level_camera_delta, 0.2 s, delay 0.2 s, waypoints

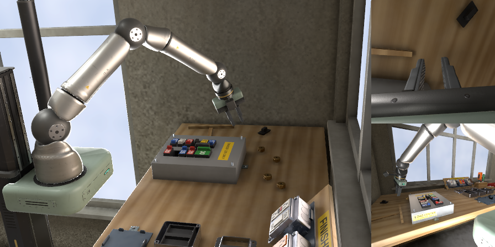R 157 604 1578, 33 93 18, 93 -35 11, 26. Camera 703, -3 36 93, 100 7 0

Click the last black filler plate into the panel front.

R590520570541563517500
